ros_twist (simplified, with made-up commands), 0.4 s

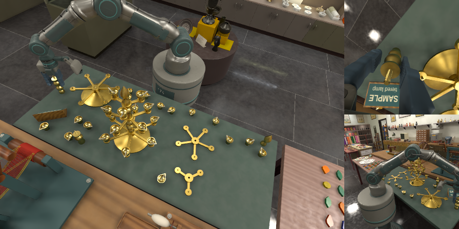R 536 -464 71, 0 1 -100, -59 81 0, 48. Base. Camera 869 425 878, -53 -26 -81, -54 83 9

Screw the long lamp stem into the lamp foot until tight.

twist: {linear: {x: 0.003, y: -0.003, z: -0.013}, angular: {x: -0.01, y: -0.01, z: 0.00}}
gripper: {position: 0.043}
cmd_vel: {linear: {x: 0.000, y: 0.000}, angular: {z: 0.000}}
